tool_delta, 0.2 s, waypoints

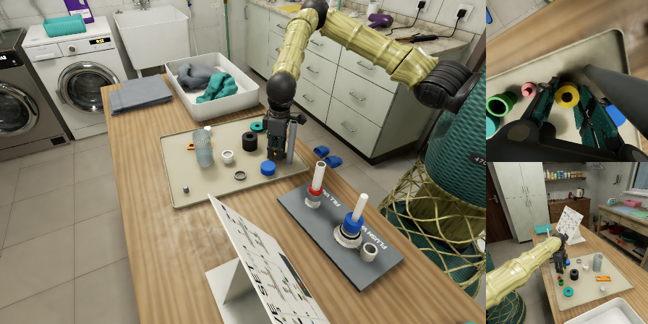R 97 583 697, 0 100 0, -30 0 -95, 37. Camera 612, -2 67 74, 100 3 0

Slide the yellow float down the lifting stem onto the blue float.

R500500495500500500463
